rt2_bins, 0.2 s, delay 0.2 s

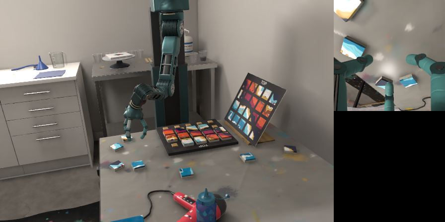R 417 -296 82, 20 -14 -97, 81 58 9, 71, tips 0 -44 152, 38 22 153, -38 22 152. Base. Camera 1679 -319 705, -92 15 -37, 18 98 -6

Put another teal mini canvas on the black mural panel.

0 119 105 125 133 136 147 132 128 128 128 128 128 128 128 128 128 128 128 128
